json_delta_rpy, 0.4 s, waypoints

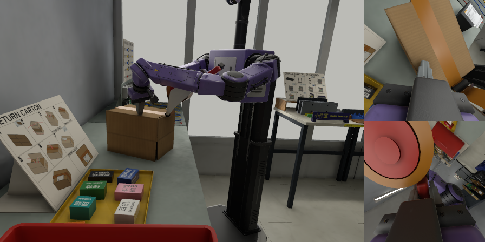R 366 193 348, 71 70 0, -45 46 -77, 26. L 579 67 211, -8 -52 -85, -97 -14 18, 0. Base. Camera 820 1062 438, -39 -88 -25, -92 39 5

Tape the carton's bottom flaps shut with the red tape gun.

{"right": {"position": {"x": -5.6, "y": 8.6, "z": -10.6}, "rotation": {"roll": -2.5, "pitch": -2.3, "yaw": 0.2}, "grip": 0.17}, "left": {"position": {"x": 0.3, "y": 0.1, "z": -9.1}, "rotation": {"roll": 0.5, "pitch": 0.0, "yaw": -0.5}}}
